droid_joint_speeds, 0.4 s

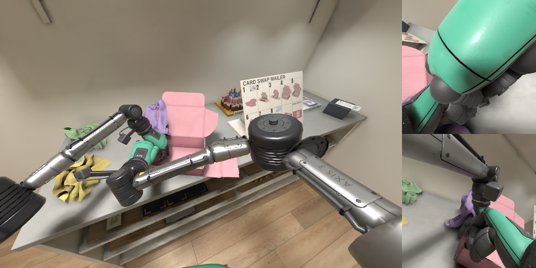R joints 89 -2 -105 95 15 -91 119, 495 166 89, 47 17 -87, 88 -15 45, 0, tips 21 44 80, 18 46 124, 6 44 74, -10 40 66, -22 39 60. L joints 65 31 -55 77 76 -87 -60, 542 142 25, 3 29 -96, 9 95 29, 26, tips 14 -25 124, 23 -67 124, 6 -65 125, -10 -43 56, -22 -42 51. Torso joints 229. Base. Head -6 33. Camera 151 -9 488, 75 -9 -66, -10 -99 1

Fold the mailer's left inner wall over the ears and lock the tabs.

[-0.12, 0.05, 0.01, 0.00, -0.12, 0.01, -0.03, 1.00, 0.000, 0.000, 0.000, 0.000, 0.000, 0.000, 0.000, 0.000, 0.000, 0.000, 0.000, 0.000, 0.000, 0.000, 0.000, 0.00, -0.01, 0.00, -0.01, 0.00, 0.01, -0.01, 0.89, 0.000, 0.000, 0.000, 0.000, 0.000, 0.000, -0.001, 0.001, -0.001, 0.000, 0.000, 0.000, 0.000, 0.000, 0.000, 0.003, 0.000, 0.000, 0.000, 0.00, 0.00]
